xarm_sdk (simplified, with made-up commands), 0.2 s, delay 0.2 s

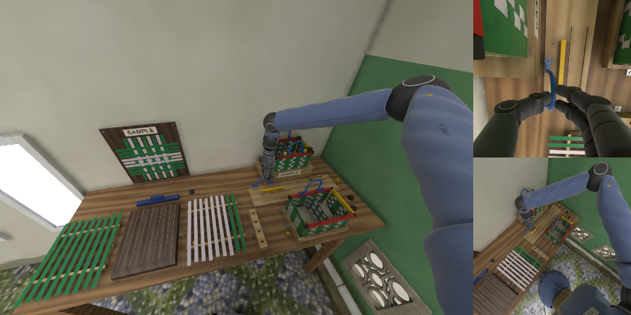R 799 -149 131, 0 -1 -100, -97 -24 0, 4, tips 0 -12 176, 15 15 178, -15 15 178. Base. Camera 144 -2 827, 76 3 -65, 4 -100 0
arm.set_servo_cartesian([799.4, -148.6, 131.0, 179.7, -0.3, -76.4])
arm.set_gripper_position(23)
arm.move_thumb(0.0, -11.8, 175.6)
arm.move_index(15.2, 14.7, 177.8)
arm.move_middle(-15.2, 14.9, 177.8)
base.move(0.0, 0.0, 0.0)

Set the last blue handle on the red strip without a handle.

arm.set_servo_cartesian([792.3, -156.6, 207.5, 178.5, -0.1, -76.4])
arm.set_gripper_position(0)
arm.move_thumb(0.0, 0.7, 169.6)
arm.move_index(15.2, 3.6, 173.6)
arm.move_middle(-15.2, 3.9, 173.7)
